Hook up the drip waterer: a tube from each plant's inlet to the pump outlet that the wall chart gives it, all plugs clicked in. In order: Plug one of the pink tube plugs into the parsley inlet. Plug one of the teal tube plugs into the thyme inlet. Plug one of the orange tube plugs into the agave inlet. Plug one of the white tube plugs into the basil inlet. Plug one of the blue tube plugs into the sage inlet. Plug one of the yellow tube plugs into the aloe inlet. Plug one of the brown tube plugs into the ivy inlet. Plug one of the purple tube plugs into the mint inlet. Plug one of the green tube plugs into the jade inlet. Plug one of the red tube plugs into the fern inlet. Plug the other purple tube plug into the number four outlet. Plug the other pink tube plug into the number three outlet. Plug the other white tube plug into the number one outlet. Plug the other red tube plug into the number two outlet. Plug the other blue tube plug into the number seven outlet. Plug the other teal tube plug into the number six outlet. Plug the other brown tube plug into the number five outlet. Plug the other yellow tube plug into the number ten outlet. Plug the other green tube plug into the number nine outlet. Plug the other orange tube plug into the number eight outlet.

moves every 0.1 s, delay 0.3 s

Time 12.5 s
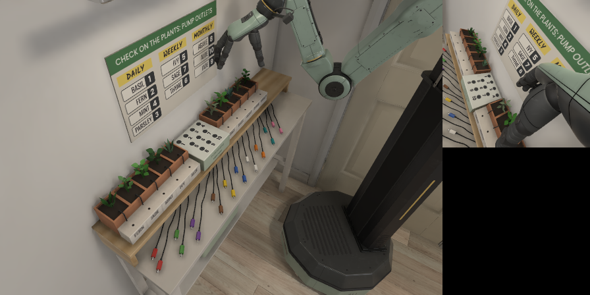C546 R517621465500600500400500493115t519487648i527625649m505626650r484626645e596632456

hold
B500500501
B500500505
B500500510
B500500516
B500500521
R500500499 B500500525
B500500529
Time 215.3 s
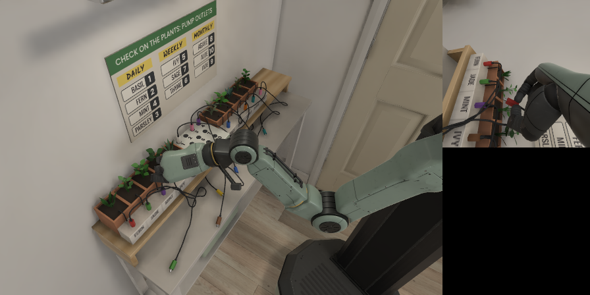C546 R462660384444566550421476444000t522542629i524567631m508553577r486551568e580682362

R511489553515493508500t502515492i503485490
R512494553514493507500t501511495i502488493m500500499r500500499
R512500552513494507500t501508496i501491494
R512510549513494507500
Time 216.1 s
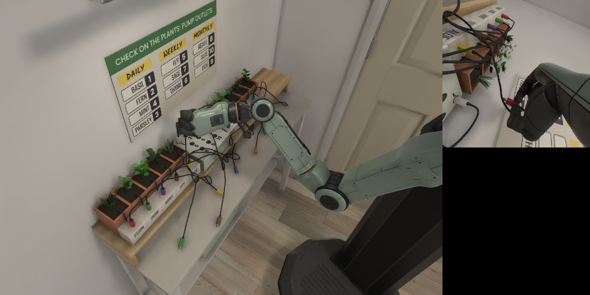C546 R470653430421525555441489420000t523542629i524567631m508554575r486552567e590683381

R503522507504499502500t501512495i503488493
R501511503t501513493i503486491
R500503501501500500500t501512494i502487492
Rt501509496i500490494m500500499r500500499
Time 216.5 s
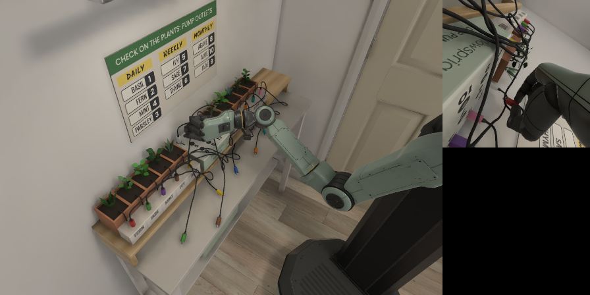C546 R473666440416512553446494416000t523542629i525567631m508554576r486552567e597685383

Rt501508496
hold
hold
R500500499m500500501r500500501
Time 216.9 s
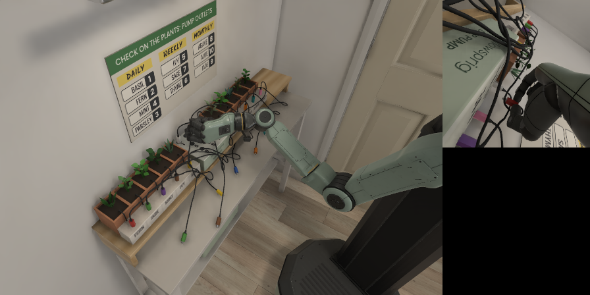C546 R473668441416511553446495416000t523542629i526567632m508554575r486552567e597685382

hold
hold
hold
R501501500
R500503500
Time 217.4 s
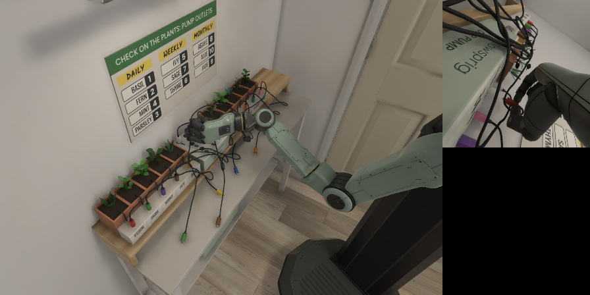C546 R473668441416511553446495416000t523542629i526567631m508554576r486552567e597685382

R500506501
R500507501501500500500
R500506501
R499504501
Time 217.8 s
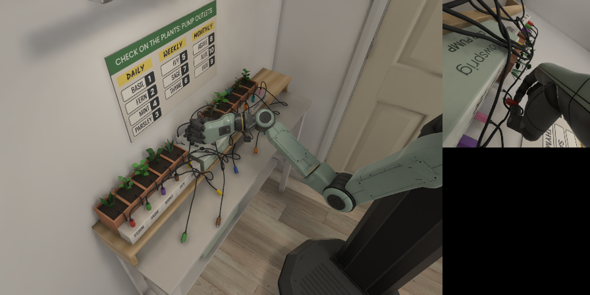C546 R473668441416511553446495416000t523542629i526567631m508554576r486552567e598685382

hold
R500500500
hold
hold
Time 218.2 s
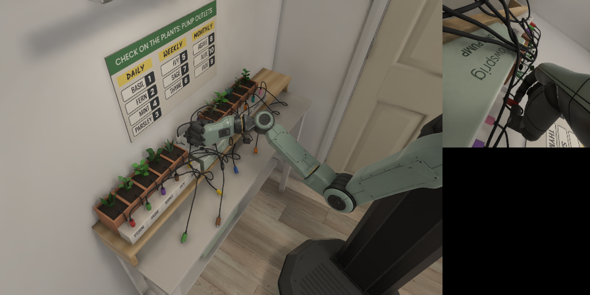C546 R473671441416511553446496416000t523542629i526567631m508554576r486552567e598686382

R500500500500503500500
R499501499500507500500
R499501498500510500500
R499500498500513500500
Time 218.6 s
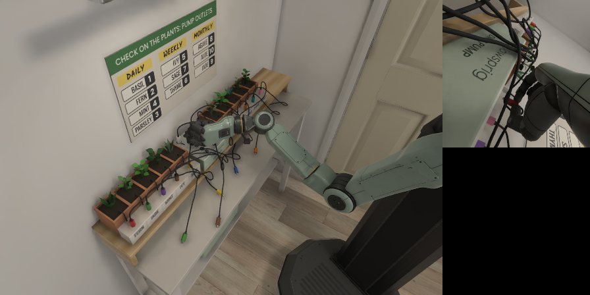C546 R473671441416511553446496416000t523542629i526567631m508554576r486552567e598686382

R499500499500514501500
R499500499500515501500t501509496
R500501498500514500500
R499499498501513500500t501513494i502487492
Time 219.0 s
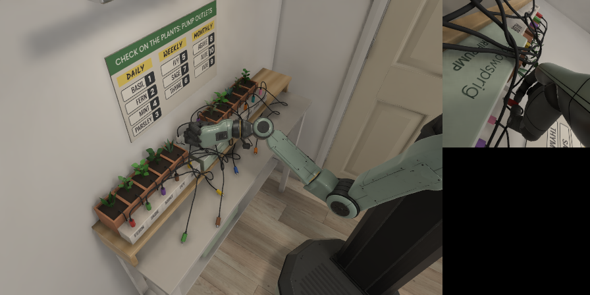C546 R473671441425511565434496425000t523542629i526567631m508554576r486552568e599688377

R499500498501513500500t501511495i501488494
R499500498500512500500t501513493i499487492
R499500499500510500500t502516492i498485491
R499500500500509500500t502515493i503485491
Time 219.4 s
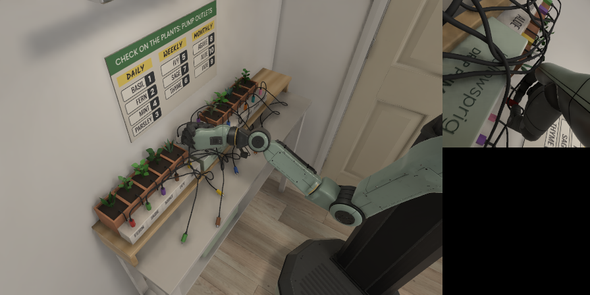C546 R473671441440510579420496440000t523542629i528567632m508554576r486552568e600689372

R499500499500507500500t501510495i502489494m500500499r500500499
R500500499500504500500
hold
hold
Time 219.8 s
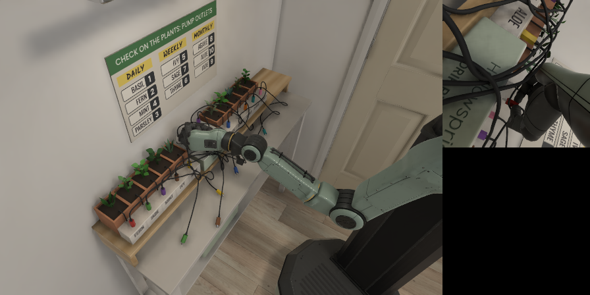C546 R473671442454510588411496454000t522542629i524567632m508554576r486552568e599689369

Rm500500501
R500500500500497500500r500500501
R501500500500494500500
R502499501500491500500
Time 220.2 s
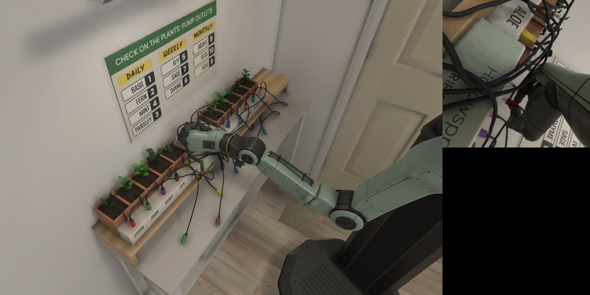C546 R473671441457511589410496457000t522542629i524567632m508554575r486552567e599689368

R502499501500490500500
R501498502500489500500t502512494i503488493
R501499501500487499500t501512494
R501498501500486499500t501513494i502487492
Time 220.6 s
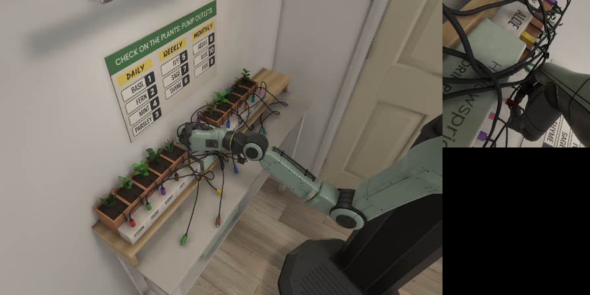C546 R473671441448511585415496448000t522542629i524567632m508554576r486552567e600689369

R502497501500485500500t501515493i500485491
R502496502500485500500t502517491i502483489
R501496502499485500500t503519490i504482488
R501497501499486500500t503521488i503480486
